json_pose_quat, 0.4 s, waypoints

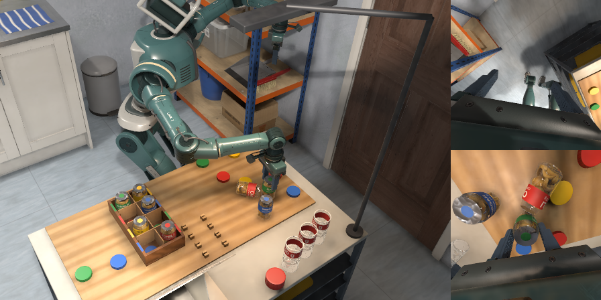R 529 -367 87, 1 0 -100, -63 77 0, 51. L 461 264 252, 0 0 -100, 0 -100 0, 110. Base. Camera 558 -1564 1292, -12 74 -67, 98 20 4
{"right": {"position": [0.529, -0.367, 0.087], "rotation": [0.002, -0.337, 0.942, -0.002], "gripper": 0.051}, "left": {"position": [0.461, 0.264, 0.252], "rotation": [0.000, 1.000, 0.001, 0.000], "gripper": 0.110}, "base": [0.000, 0.000, 0.000]}

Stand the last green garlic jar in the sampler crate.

{"right": {"position": [0.521, -0.372, 0.172], "rotation": [0.003, -0.345, 0.939, -0.001], "gripper": 0.049}}
